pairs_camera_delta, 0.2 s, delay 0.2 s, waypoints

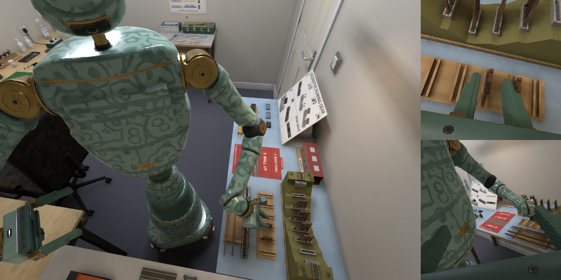R -342 175 479, 84 -38 38, 54 66 -52, 110. L 227 334 806, 71 53 46, -16 76 -63, 28. Base. Camera 1726, -3 -65 -76

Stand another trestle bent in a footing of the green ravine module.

R: position x=+0 y=+0 z=+0 | L: position x=+1 y=+19 z=+23 rotation rx=+0.0 ry=+0.1 rz=-0.4 | base forward=+0 left=+0 turn_left=+0.0
